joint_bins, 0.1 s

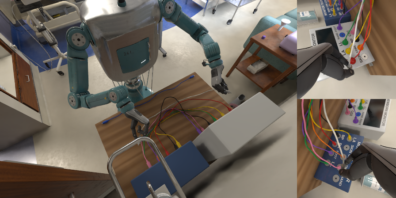R joints 33 31 -33 123 5 -73 -27, 560 -208 956, 65 -49 -57, 60 80 0, 3, tips 15 33 124, 16 58 125, 7 44 63. L joints 30 50 -22 118 30 -53 -38, 579 307 962, 71 41 -57, -50 87 1, 2, tips 16 -35 124, 16 -59 126, 7 -45 63. Torso joints 287. Base. Camera 728 -239 1582, -45 24 -86, 51 86 -3

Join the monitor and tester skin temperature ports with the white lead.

132 129 126 123 138 138 121 1 128 128 128 128 127 128 128 129 127 136 137 119 114 162 146 99 0 128 127 128 128 129 127 128 128 128 128 128 128 128
